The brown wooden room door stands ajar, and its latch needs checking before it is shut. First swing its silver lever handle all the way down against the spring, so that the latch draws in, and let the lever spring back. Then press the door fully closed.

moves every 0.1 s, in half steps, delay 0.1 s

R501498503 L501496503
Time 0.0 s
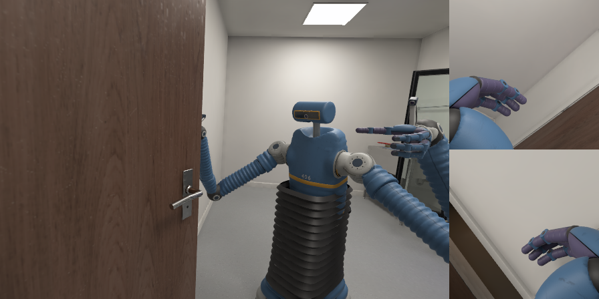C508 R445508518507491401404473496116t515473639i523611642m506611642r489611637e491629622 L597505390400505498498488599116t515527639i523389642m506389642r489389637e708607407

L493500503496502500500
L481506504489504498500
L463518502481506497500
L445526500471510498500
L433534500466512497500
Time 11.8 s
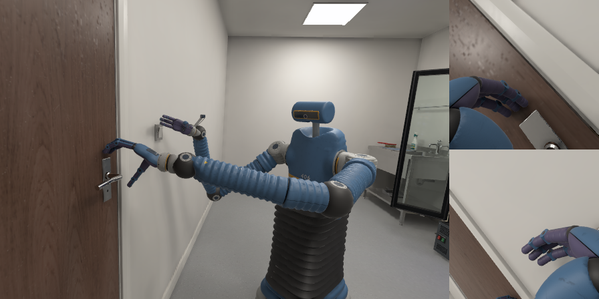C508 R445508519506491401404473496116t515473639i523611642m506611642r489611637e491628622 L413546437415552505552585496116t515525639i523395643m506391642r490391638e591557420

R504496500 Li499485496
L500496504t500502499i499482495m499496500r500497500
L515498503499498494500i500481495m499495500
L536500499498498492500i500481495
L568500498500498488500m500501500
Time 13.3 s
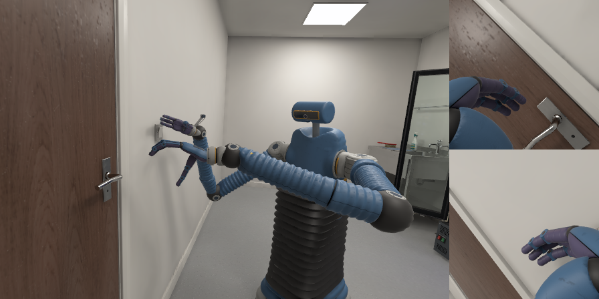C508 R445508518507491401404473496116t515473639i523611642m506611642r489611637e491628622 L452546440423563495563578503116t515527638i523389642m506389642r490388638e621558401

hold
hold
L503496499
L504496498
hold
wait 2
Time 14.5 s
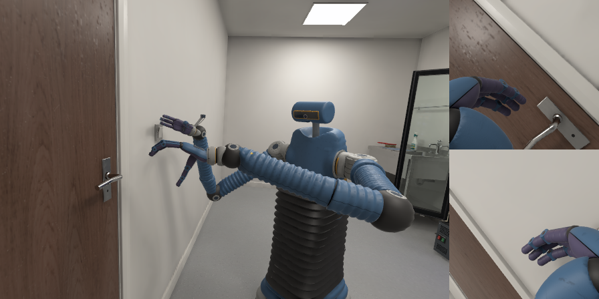C508 R445508519506491401404473496116t515473639i523611642m506611642r489611637e491628622 L452546440423563495563577503116t515527638i523389642m506389642r490388638e621557401

hold
hold
hold
hold
hold
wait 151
done
